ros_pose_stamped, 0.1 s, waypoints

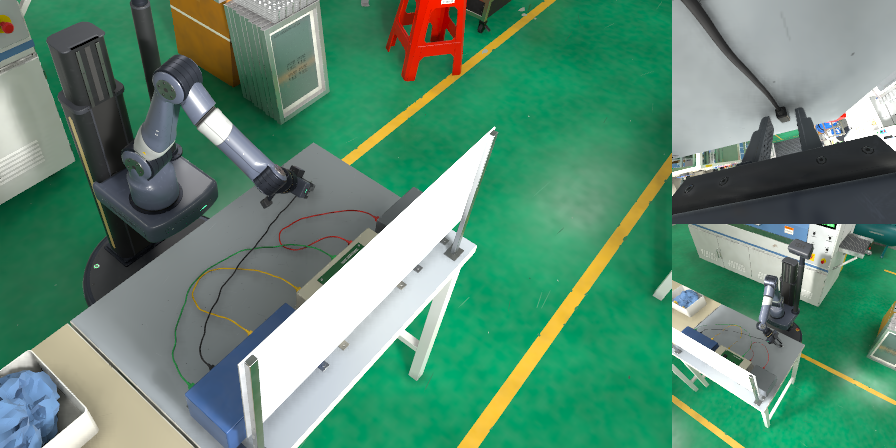R 448 265 18, -7 73 -68, -100 -9 0, 31. Base. Camera 1277 -707 1345, -38 53 -76, 76 64 6
pose: {position: {x: 0.4478, y: 0.2648, z: 0.0178}, orientation: {x: -0.675, y: 0.621, z: 0.295, w: 0.268}}
gripper: {position: 0.0310}
base: {forward: 0.0000, left: 0.0000, turn_left: 0.000}

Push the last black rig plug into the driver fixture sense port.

pose: {position: {x: 0.4480, y: 0.2646, z: 0.0174}, orientation: {x: -0.678, y: 0.618, z: 0.296, w: 0.267}}
gripper: {position: 0.0000}
